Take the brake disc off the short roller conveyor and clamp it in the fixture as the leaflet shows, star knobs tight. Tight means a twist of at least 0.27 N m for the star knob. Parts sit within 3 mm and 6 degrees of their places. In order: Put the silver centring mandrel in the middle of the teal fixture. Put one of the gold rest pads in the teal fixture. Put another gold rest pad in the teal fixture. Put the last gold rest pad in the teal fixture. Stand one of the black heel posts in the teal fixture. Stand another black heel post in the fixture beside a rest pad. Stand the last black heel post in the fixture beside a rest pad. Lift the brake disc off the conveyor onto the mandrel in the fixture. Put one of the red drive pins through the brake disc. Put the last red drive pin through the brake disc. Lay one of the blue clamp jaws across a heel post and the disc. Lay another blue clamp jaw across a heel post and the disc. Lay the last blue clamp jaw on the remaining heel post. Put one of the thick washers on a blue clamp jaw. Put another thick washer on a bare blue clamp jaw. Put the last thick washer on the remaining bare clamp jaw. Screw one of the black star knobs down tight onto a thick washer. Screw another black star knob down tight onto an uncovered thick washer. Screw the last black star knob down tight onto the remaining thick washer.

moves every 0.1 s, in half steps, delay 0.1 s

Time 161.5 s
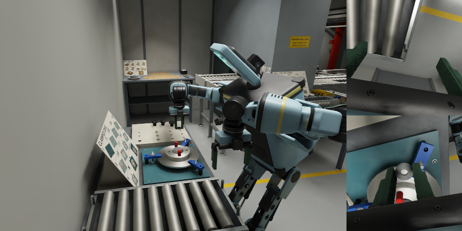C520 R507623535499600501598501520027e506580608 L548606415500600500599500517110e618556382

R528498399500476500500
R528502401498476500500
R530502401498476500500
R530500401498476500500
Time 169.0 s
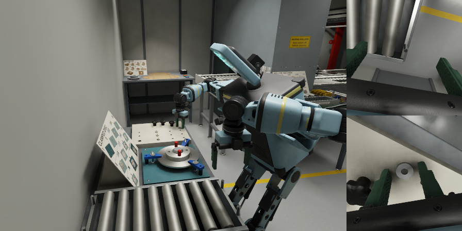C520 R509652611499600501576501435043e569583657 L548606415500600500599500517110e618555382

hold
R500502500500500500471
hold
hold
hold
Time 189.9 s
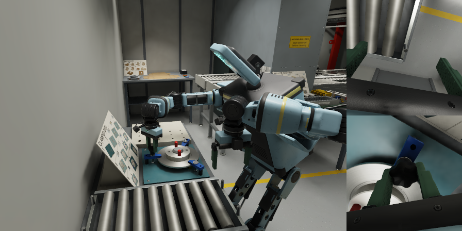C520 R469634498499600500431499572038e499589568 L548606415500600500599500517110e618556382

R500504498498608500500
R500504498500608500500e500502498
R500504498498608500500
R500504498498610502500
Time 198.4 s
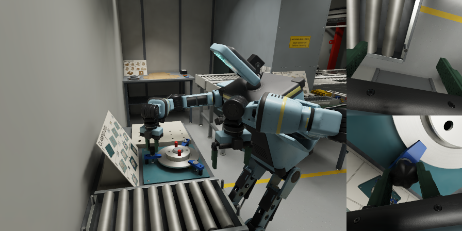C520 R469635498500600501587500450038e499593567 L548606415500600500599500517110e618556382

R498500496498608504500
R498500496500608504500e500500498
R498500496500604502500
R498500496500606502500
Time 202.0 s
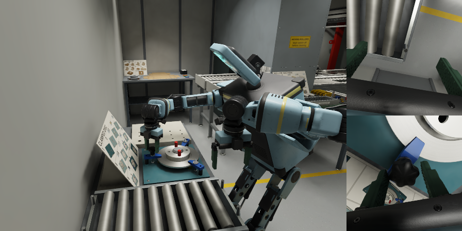C520 R469635497499600500594501465052e499593567 L548606415500600500599500517110e618555382

R500498498500394500500e498488500
R500500500502396500500
R500500502502396500500
R500500500500394500500
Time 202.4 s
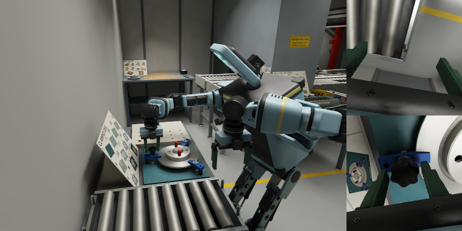C520 R469635497499600500594501534052e499591567 L548606415500600500599500517110e618556382

R500500500500394500500
R500500500500396500500e500492502
R500500500500396500500
R500500500500394500500
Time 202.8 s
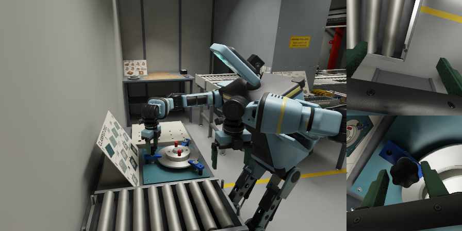C520 R469635497499600500541500591052e499591567 L548606415500600500599500517110e618556382

R500502500500396500500
R500500500500402500500e498490500
R500500500500440500500
R500498500500480500500
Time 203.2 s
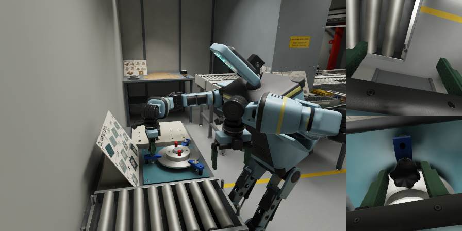C520 R469635497499600500464500593052e499589568 L548606415500600500599500517110e618556382

R500498500
R500500500
R500500500500500500473
R500500500
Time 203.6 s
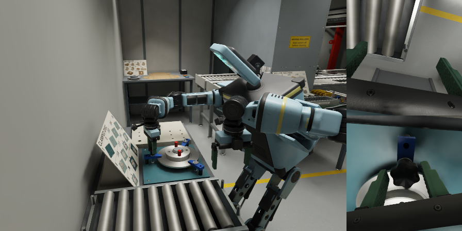C520 R469635497499600500456500590052e499589568 L548606415500600500599500517110e618556382

hold
hold
R502500498500508500500
R502500498500544500500
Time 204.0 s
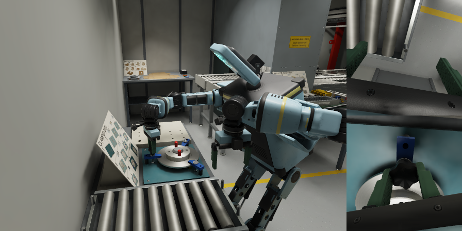C520 R469635498499600500456499590038e499589568 L548606415500600500599500517110e618556382

R502500498498584500500
R502500498498602500500
R502500498498606502500
R502500498498606502500e500500500
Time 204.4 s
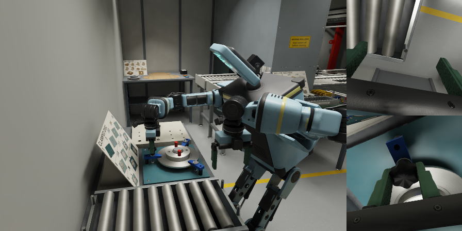C520 R469635498499600501507500600037e499590568 L548606415500600500599500517110e618556382

R502500496498606500500
R502500496498608500500
R500500496498608502500
R500500496498606502500e500504502
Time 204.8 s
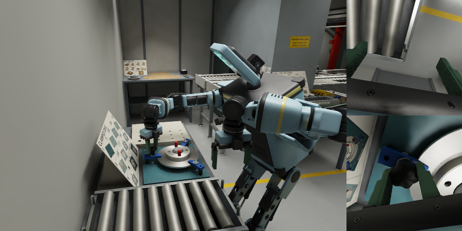C520 R469635498500600501578500563037e499591568 L548606415500600500599500517110e618555382

R500500496498606502500
R500500496498606502500
R500500496498604502500e500504500
R500500496498606502500
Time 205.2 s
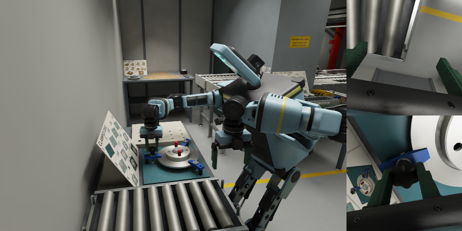C520 R469635498500600501599500488037e499593567 L548606415500600500599500517110e618556382

R498500496498608502500
R498500496500606502500
R498500496500606502500e500502498
R498500496500606502500
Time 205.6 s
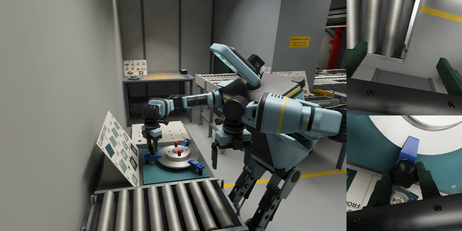C520 R469635498500600500560500420037e500594567 L548606415500600500599500517110e618556382

R498500496500606502500
R498500496500608502500
R498500496500608502500e502504498
R498500498500606502500
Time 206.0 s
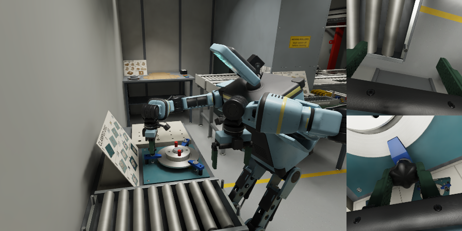C520 R469635498500600500484500401037e500596567 L548606415500600500599500517110e618556382

R498500498500606502500
R498500498500606502500
R498500498500606502500e502506496
R498500498500608502500
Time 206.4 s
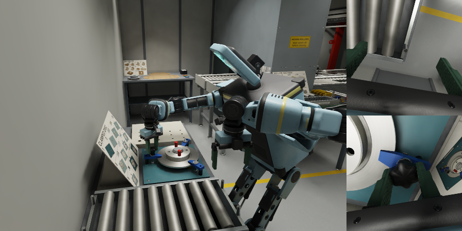C520 R469635498500600500418500443037e500598566 L548606415500600500599500517110e618556382

R498500498500600502500
R498500498500560502500
R500500498500520502500
hold
